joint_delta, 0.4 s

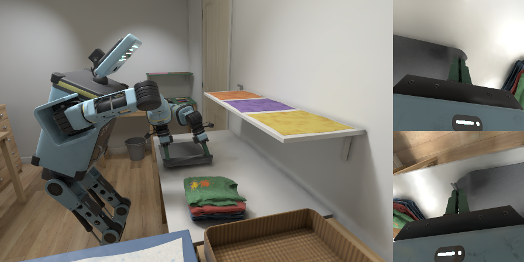R joints 134 8 -123 111 -89 68 -94, 416 -49 78, 14 -18 -97, -20 96 -21, 4. L joints 101 10 -83 71 62 -73 76, 632 -2 76, 34 -13 -93, 20 -96 21, 3. Torso joints 423. Base. Camera 544 -1134 598, 2 95 -33, 100 -3 -1

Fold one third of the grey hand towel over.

R500498501499501501501501 L499502500504499501502497 B493532500
